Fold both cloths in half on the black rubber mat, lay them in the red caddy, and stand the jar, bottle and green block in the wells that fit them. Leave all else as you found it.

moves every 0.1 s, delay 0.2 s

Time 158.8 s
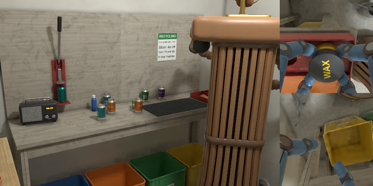C515 R704684815500600500412500548050t500465679i646500658m500535679r354500657e789614754 L702666877500600500597500475060t500541678i540500679m500461679r460500679e616552834

Lt500501500i499500500m500501500r501500500
Li501500500m500499500r499500500
Lt500502500i501500500m500499500r499500500
Lt500502500i502500500m500498500r498500500
Lt500502500i502500500m500498500r498500500
Lt500507500i508500500m500492500r491500499
Lt500506500i507500500r493500500
Lr494500500
hold
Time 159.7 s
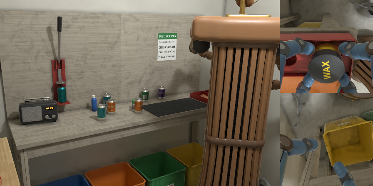C515 R704684815500600500412500548050t500465679i646500658m500535679r354500657e789614754 L702667877500600500597500475074t500547679i547500679m500454679r453500679e616553834

hold
L499498499
hold
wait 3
L499483499t500502500i501500500m500498500r499500500
L498467499
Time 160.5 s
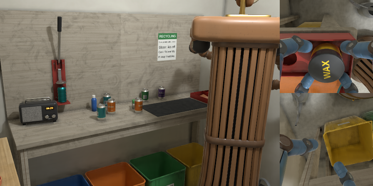C515 R704684815500600500412500548050t500465679i646500658m500535679r354500657e789614754 L702666877500600500597500475077t500549679i549500679m500451679r451500679e616552834

L498457498e495475503
L495456497e494473503
L482461495499499500500
L467471490499497500500
L454484487499497500500e458485500
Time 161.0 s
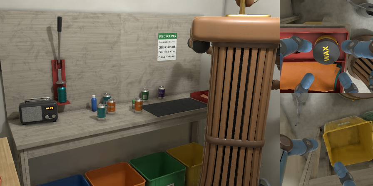C515 R704684815500600500412500548050t500465679i646500658m500535679r354500657e789614754 L700648876500600500597500475081t500550679i550500679m500450679r450500679e609539835

L447495484498497500500e453489497
L445500484498497500500e453494495
L445501483498497500500e452494492
L446499484499496500500
L446499483499496500500
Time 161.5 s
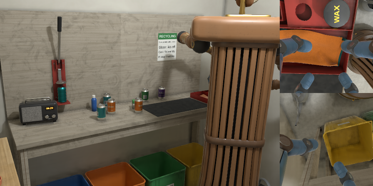C515 R704684815500600500412500548050t500465679i646500658m500535679r354500657e789614754 L675642869501600499598499481081t500551679i550500679m500450679r450500679e582530833

L446500483498497501500e457494486
L446500483498497501500e459492484
L447500483498497500500e457495481
L447500484498497500500e458496479
L447499484499496501500e460493477
